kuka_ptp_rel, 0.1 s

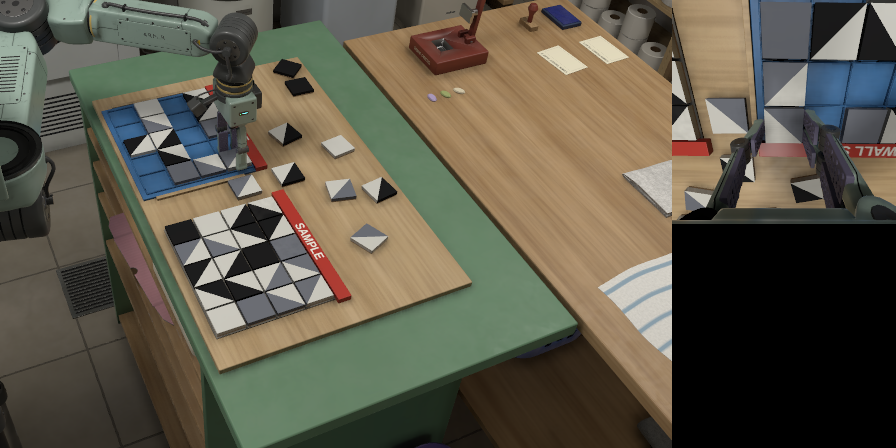R joints -77 104 82 114 -106 -91 -39, 642 134 43, 0 0 -100, 0 100 0, 47. Torso joints 618. Base. Camera 192 -1008 1081, 37 61 -70, 89 -45 8

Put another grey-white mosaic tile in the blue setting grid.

PTP_REL {A1 0.00, A2 -0.08, A3 0.09, A4 0.05, A5 0.11, A6 0.06, A7 -0.05}
GRIP(62.6)
